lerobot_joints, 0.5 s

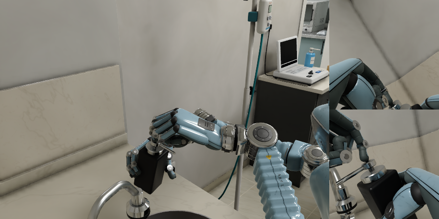R joints 100 57 -37 97 -109 49 -103, 690 53 1082, -4 82 -56, 96 19 20, 80, tips 14 38 128, 24 133 126, 6 137 127, -12 143 122, -27 135 107. L joints 117 67 -45 112 37 -76 68, 675 64 1193, 68 -17 -72, -72 5 -69, 0, tips 23 -81 82, 20 -89 128, 6 -69 82, -9 -63 72, -21 -60 63. Torso joints 150. Camera 610 699 1543, 6 -92 -39, -100 -6 -3
{"right_j1.pos": 99.5, "right_j2.pos": 56.9, "right_j3.pos": -37.4, "right_j4.pos": 97.4, "right_j5.pos": -109.0, "right_j6.pos": 49.3, "right_j7.pos": -102.7, "right_grip.pos": 74, "right_thumb_x.pos": 14.2, "right_thumb_y.pos": 38.4, "right_thumb_z.pos": 127.8, "right_index_x.pos": 23.7, "right_index_y.pos": 132.9, "right_index_z.pos": 126.2, "right_middle_x.pos": 6.5, "right_middle_y.pos": 137.2, "right_middle_z.pos": 127.5, "right_ring_x.pos": -12.3, "right_ring_y.pos": 142.5, "right_ring_z.pos": 121.7, "right_little_x.pos": -27.4, "right_little_y.pos": 134.6, "right_little_z.pos": 106.5, "left_j1.pos": 116.6, "left_j2.pos": 66.5, "left_j3.pos": -44.7, "left_j4.pos": 111.7, "left_j5.pos": 37.3, "left_j6.pos": -76.0, "left_j7.pos": 67.5, "left_grip.pos": 0, "left_thumb_x.pos": 23.3, "left_thumb_y.pos": -81.0, "left_thumb_z.pos": 82.4, "left_index_x.pos": 19.7, "left_index_y.pos": -89.3, "left_index_z.pos": 128.5, "left_middle_x.pos": 6.0, "left_middle_y.pos": -69.0, "left_middle_z.pos": 81.8, "left_ring_x.pos": -9.2, "left_ring_y.pos": -63.0, "left_ring_z.pos": 71.7, "left_little_x.pos": -21.3, "left_little_y.pos": -60.1, "left_little_z.pos": 63.0, "t1.pos": 149.5}

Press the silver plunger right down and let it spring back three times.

{"right_j1.pos": 100.0, "right_j2.pos": 57.0, "right_j3.pos": -37.4, "right_j4.pos": 97.2, "right_j5.pos": -108.7, "right_j6.pos": 49.6, "right_j7.pos": -103.1, "right_grip.pos": 60, "right_thumb_x.pos": 16.8, "right_thumb_y.pos": 57.3, "right_thumb_z.pos": 128.9, "right_index_x.pos": 23.9, "right_index_y.pos": 115.9, "right_index_z.pos": 127.3, "right_middle_x.pos": 5.9, "right_middle_y.pos": 129.4, "right_middle_z.pos": 126.4, "right_ring_x.pos": -11.2, "right_ring_y.pos": 137.1, "right_ring_z.pos": 122.9, "right_little_x.pos": -27.3, "right_little_y.pos": 134.8, "right_little_z.pos": 106.5, "left_j1.pos": 118.5, "left_j2.pos": 65.7, "left_j3.pos": -44.1, "left_j4.pos": 109.5, "left_j5.pos": 39.3, "left_j6.pos": -76.7, "left_j7.pos": 65.2, "left_grip.pos": 0, "left_thumb_x.pos": 23.2, "left_thumb_y.pos": -81.0, "left_thumb_z.pos": 82.3, "left_index_x.pos": 20.3, "left_index_y.pos": -84.3, "left_index_z.pos": 126.7, "left_middle_x.pos": 6.4, "left_middle_y.pos": -69.1, "left_middle_z.pos": 81.9, "left_ring_x.pos": -9.2, "left_ring_y.pos": -63.0, "left_ring_z.pos": 71.5, "left_little_x.pos": -21.1, "left_little_y.pos": -60.2, "left_little_z.pos": 63.0, "t1.pos": 149.6}
